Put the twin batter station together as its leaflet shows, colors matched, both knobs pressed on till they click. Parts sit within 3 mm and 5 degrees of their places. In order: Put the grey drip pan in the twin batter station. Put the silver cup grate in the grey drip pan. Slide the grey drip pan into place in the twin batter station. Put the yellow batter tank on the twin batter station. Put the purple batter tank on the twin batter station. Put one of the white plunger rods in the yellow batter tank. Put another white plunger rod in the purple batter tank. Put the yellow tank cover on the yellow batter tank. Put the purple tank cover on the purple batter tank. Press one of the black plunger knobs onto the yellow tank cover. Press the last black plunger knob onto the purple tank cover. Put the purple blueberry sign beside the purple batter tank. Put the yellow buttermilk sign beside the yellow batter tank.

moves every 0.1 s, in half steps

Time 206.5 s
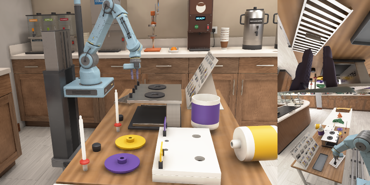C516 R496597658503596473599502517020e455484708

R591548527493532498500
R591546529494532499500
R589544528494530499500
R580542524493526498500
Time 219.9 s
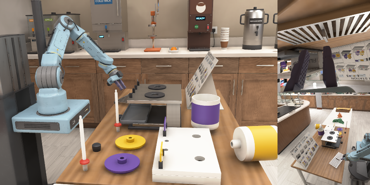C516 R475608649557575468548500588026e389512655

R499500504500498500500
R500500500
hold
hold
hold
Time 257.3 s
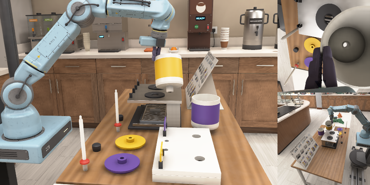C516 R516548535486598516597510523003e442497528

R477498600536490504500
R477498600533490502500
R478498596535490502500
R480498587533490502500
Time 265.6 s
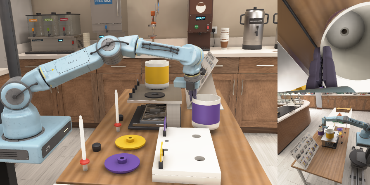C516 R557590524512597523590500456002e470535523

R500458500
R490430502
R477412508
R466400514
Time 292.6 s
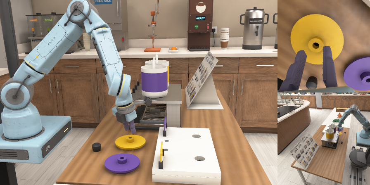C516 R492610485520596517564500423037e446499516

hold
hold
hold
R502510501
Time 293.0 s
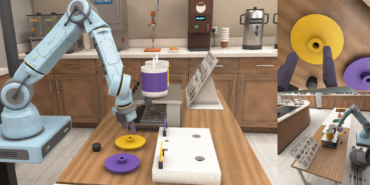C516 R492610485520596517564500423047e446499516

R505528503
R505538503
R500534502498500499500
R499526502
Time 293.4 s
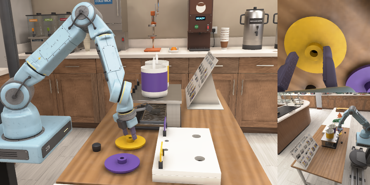C516 R493617486521596516564499423047e450503516

R499518502500500500500
R498510500
hold
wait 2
R500500500500500500460
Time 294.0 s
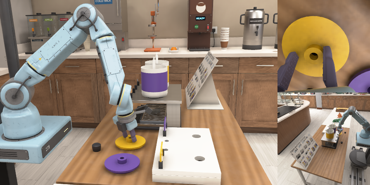C516 R493619486521596516564499423047e452504516

R500500500500500500460
R500500500500500500460
R500500500500500500460
hold
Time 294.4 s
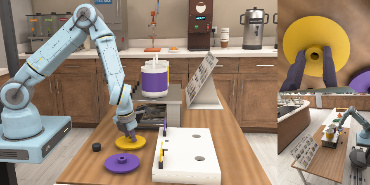C516 R493619486521596516564499423030e452504516

hold
R500484502
R501458504
R500430516500498500500
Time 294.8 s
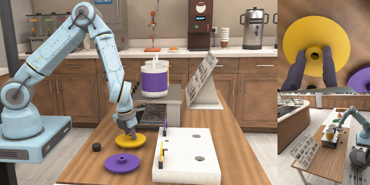C516 R493615487521596516564499423030e449501516

R500412535500496500500
R499404548500496500500
R500402549500496500500
R500402549500496500500
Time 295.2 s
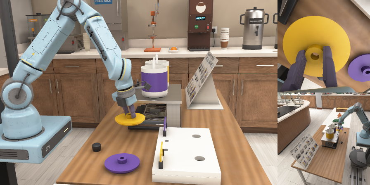C516 R492594496520596517566499425030e434490523

R500404551500496500500
R500404551500494500500
R500402549
R500402549502496501500
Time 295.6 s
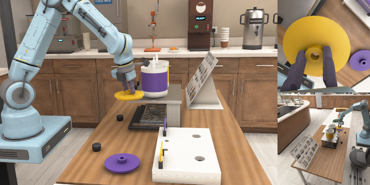C516 R492573506520597517569499427030e418482526

R500404551502494501500e445478503
R500402551500494500500
R498402552500496500500
R500402549500496500500
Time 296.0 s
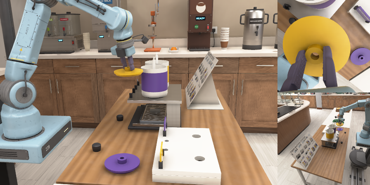C516 R491551518519596518571500430030e406477525

R500404551500494500500
R512422559500494500500
R535456570500494502500
R557486581500494502500
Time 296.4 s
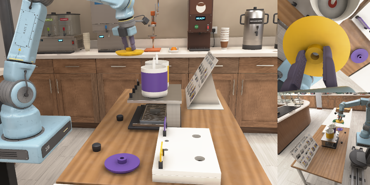C516 R494535530518597519574500433030e405477527

R564498585500494500500
R566500587
R569502588500496500500
R567502589502494500500
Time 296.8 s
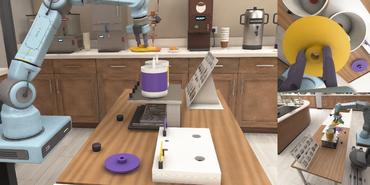C516 R509534550516597519576500435030e419486539

R564502585501494498500
R559502576
R551502566502496500500
R538500548
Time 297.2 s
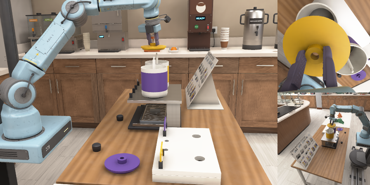C516 R520534565516597520578500437030e433498546

R526500531
R514500517
hold
hold
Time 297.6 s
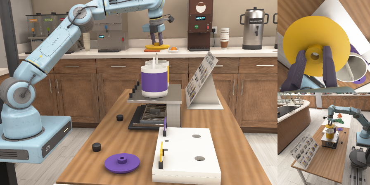C516 R525535571516597521578500438030e438503547

hold
hold
R496516501
R494530501498500499500
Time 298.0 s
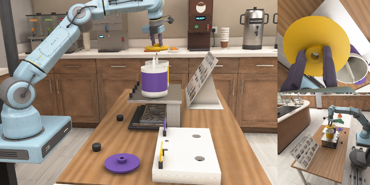C516 R524537571516597521579500438030e437502547

R494532501
R498530499
R500532498
R500536500e495506515
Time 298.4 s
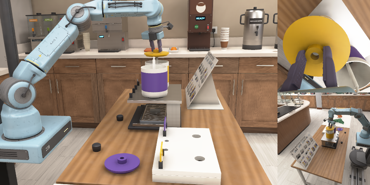C516 R524544571516597520579499438030e435502549

R500540500
R500540500
R500532500
R498522500
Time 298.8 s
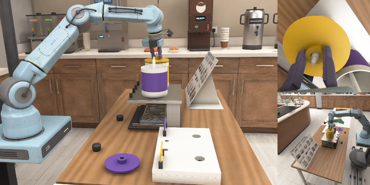C516 R524552571516597520579499438030e434503552

R498512500
hold
hold
R500500500500500500517
hold
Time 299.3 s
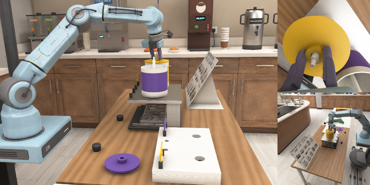C516 R524553571517597520579499438030e434503552

hold
hold
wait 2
R500500500
R501500498
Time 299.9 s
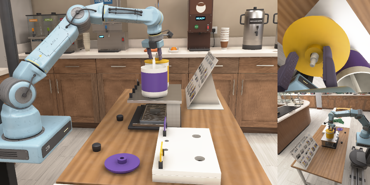C516 R524553571517597520579499438047e434503552

R500488492
R496464483
R482458459500504500500
R463476431500506500500
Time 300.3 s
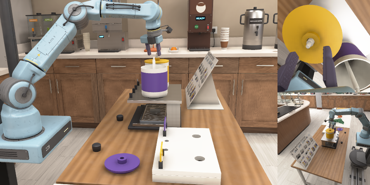C516 R521546565517597520577499437047e432500550

R449494416500506500500
R444500411500508500500
R445500410500508502500
R447500408500508502500
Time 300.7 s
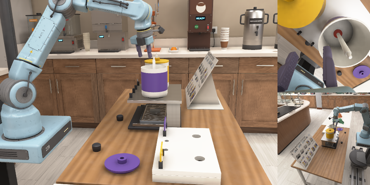C516 R509546545518596519574500433047e421488542

R447500408498508500500
R445500408498508500500
R445500410500508500500
R447500408500508502500
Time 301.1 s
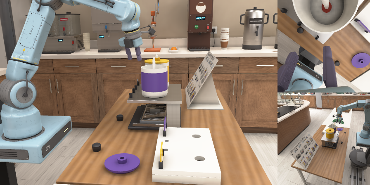C516 R498546525519596518570499428047e410480531

R447498410499508502500
R447500410498508500500
R457514416500508500500e476488467
R477544421500510500500
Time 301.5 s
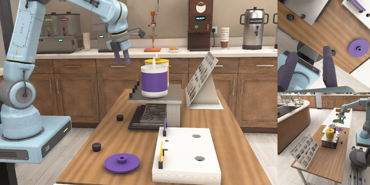C516 R488549506520596517565500424047e403475521

R495568427499510502500
R499574426500510502500
R498574424500508500500
R496574425500508500500
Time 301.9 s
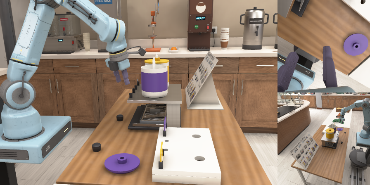C516 R487565489521597515560500420047e413479520

R497574427500508500500
R497574427498508500500
R497576427498508500500
R498574424500508500500
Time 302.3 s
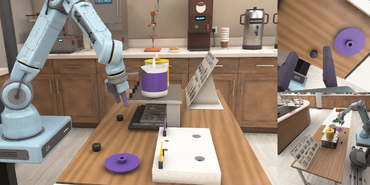C516 R487580475521597514556500417047e428485516

R496574425500508500500
R497574427500506498500
R497574427500506498500
R497570429500508500500
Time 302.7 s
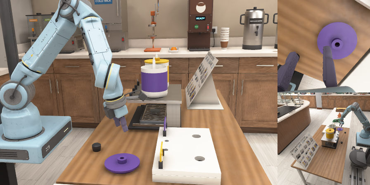C516 R486598457522597513551500414047e442494505

R497564437500508500500
R498552447500506500500
R496538460
R498526474500502500500
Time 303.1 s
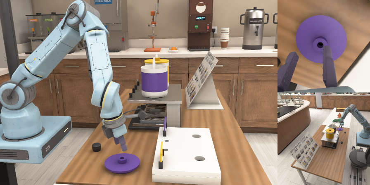C516 R486609446523597512548500412047e450502495

R501514487
hold
R500500500
hold
hold
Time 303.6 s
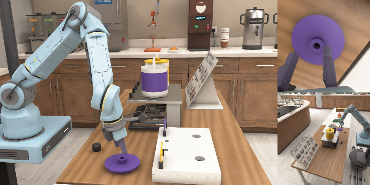C516 R486610445523597512547500412047e451504493

R501518498
R503536497498502499500
R504538499
R499530502
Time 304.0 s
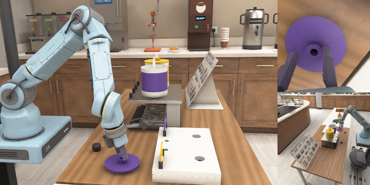C516 R486616445524597511547499412047e454507492

R499522502
R500514502
hold
hold
hold
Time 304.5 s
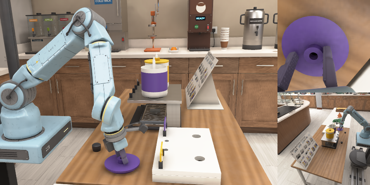C516 R486619445524597511547499412047e455509491

R500500500500500500460
R500500500500500500460
R500500500500500500460
R500500500500500500463
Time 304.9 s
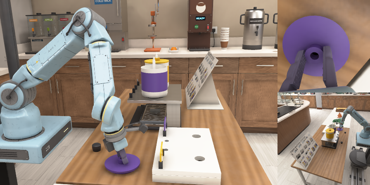C516 R486619445524597511547499412031e455509491

hold
hold
R500486502
R499458506
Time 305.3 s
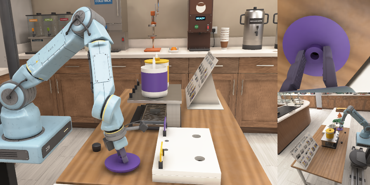C516 R486617446523597511547499412031e455508491

R498430519500498500500e470458536
R499414539500496500500
R501406553500496500500
R499406556500496500500
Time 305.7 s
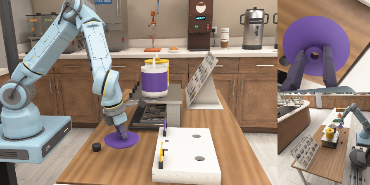C516 R486598455524596512549499413030e445497501

R499404558500496500500
R499404558500494502500
R499406558
R501404557502496500500
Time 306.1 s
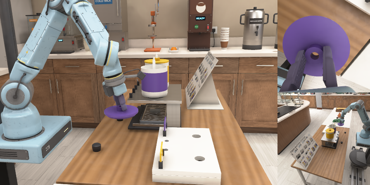C516 R486577467523597512552499414030e430486511

R501404557502494500500
R499404556500494500500
R501406557500496500500
R499404558500496500500
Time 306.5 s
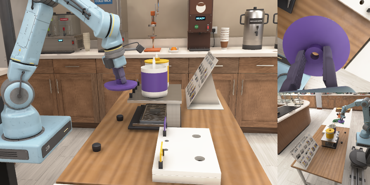C516 R485556480522597514555499416030e413478515

R501404557500494502500
R499406558500494502500
R511420561500494500500
R529444569500494500500e497502521
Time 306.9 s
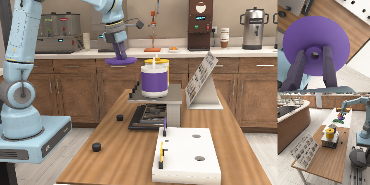C516 R486537493522597514558499419030e401474514

R549472577500494500500e529514542
R561492584500496500500
R568498586502496500500
R570500586502494500500
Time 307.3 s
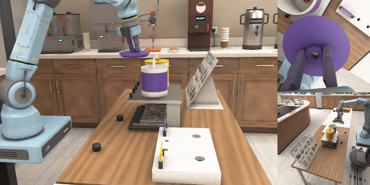C516 R500534511520597515561500421030e410478524

R570502586500494500500
R568500585
R562500580500496498500
R553502565502496500500
